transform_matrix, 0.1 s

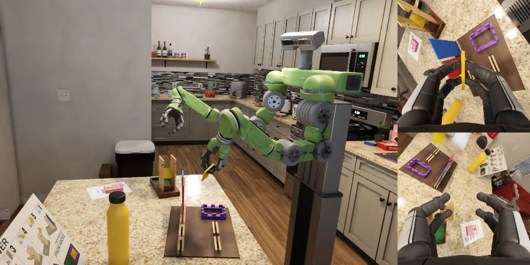R 647 -191 1275, 27 76 -59, 83 13 54, 49, tips 18 -33 147, 18 32 146, -18 32 147, -18 -33 147. L 521 183 1181, 23 -38 -90, -70 57 -42, 0, tips 19 6 146, 18 -9 146, -18 -8 146, -18 7 145. Base. Camera 811 1318 1620, -20 -95 -24, -98 19 4
right matrix: -0.491 0.829 0.268 0.647 0.632 0.127 0.764 -0.191 0.599 0.545 -0.586 1.275; gripper: 0.049; thumb: 0.018 -0.033 0.147; index: 0.018 0.032 0.146; middle: -0.018 0.032 0.147; ring: -0.018 -0.033 0.147
left matrix: -0.676 -0.702 0.225 0.521 -0.724 0.575 -0.382 0.183 0.139 -0.421 -0.896 1.181; gripper: 0.000; thumb: 0.019 0.006 0.146; index: 0.018 -0.009 0.146; middle: -0.018 -0.008 0.146; ring: -0.018 0.007 0.145
base: 0.000 0.000 0.000

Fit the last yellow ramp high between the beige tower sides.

right matrix: -0.614 0.754 0.233 0.653 0.619 0.277 0.735 -0.187 0.490 0.596 -0.637 1.261; ring: -0.018 -0.032 0.147
left matrix: -0.771 -0.589 0.241 0.538 -0.621 0.614 -0.488 0.136 0.139 -0.526 -0.839 1.193; thumb: 0.019 -0.028 0.122; index: 0.018 0.038 0.108; middle: -0.018 0.037 0.109; ring: -0.018 -0.035 0.111
